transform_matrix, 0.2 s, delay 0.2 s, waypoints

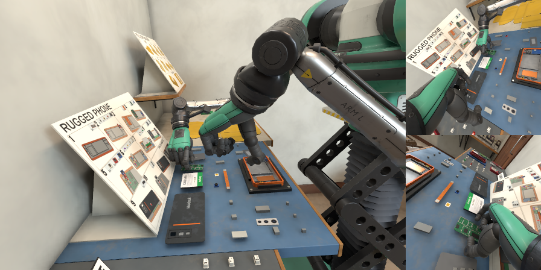R 518 -91 11, -15 6 -99, 11 99 5, 25, tips 16 19 106, 16 75 107, 6 43 74, -10 40 66, -22 39 60. L 404 198 167, -11 -11 -99, -75 66 1, 36, tips 15 -12 112, 15 -82 113, 6 -44 74, -10 -40 66, -22 -39 59. Base. Camera 450 574 349, 3 -95 -32, -100 0 -8
right matrix: -0.983 0.111 -0.149 0.518 0.102 0.993 0.063 -0.091 0.155 0.047 -0.987 0.011; gripper: 0.025; thumb: 0.016 0.019 0.106; index: 0.016 0.075 0.107; middle: 0.006 0.043 0.074; ring: -0.010 0.040 0.066; little: -0.022 0.039 0.060
left matrix: -0.653 -0.748 -0.113 0.404 -0.740 0.663 -0.114 0.198 0.160 0.010 -0.987 0.167; gripper: 0.036; thumb: 0.015 -0.012 0.112; index: 0.015 -0.082 0.113; middle: 0.006 -0.044 0.074; ring: -0.010 -0.040 0.066; little: -0.022 -0.039 0.059
base: 0.000 0.000 0.000

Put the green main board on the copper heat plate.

right matrix: -0.982 0.119 -0.150 0.516 0.111 0.992 0.062 -0.091 0.156 0.044 -0.987 0.001; thumb: 0.016 0.020 0.106; index: 0.016 0.074 0.107; ring: -0.010 0.040 0.065; little: -0.021 0.039 0.060
left matrix: -0.654 -0.748 -0.113 0.404 -0.740 0.663 -0.114 0.198 0.160 0.010 -0.987 0.166; index: 0.016 -0.082 0.113; little: -0.021 -0.039 0.059
